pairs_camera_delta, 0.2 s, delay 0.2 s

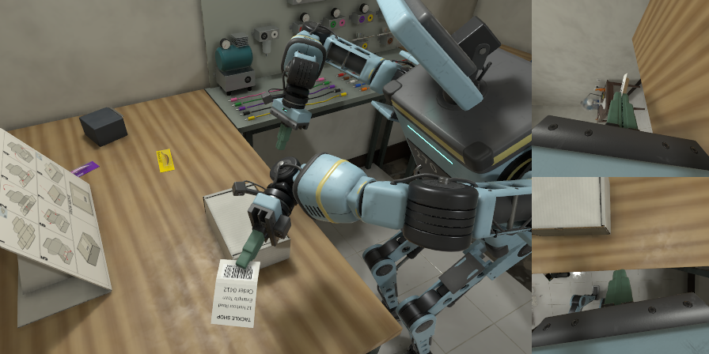R 43 -91 1033, -25 85 47, -59 -51 62, 0. L -41 158 671, -45 74 -50, 12 60 79, 0. Base. Camera 1550, -1 -77 -63

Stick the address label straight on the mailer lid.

R: position x=-58 y=+27 z=-36 rotation rx=+1.8 ry=-19.9 rz=-16.9 | L: position x=+2 y=-54 z=+80 rotation rx=-1.2 ry=+17.1 rz=+16.1 grip=-1
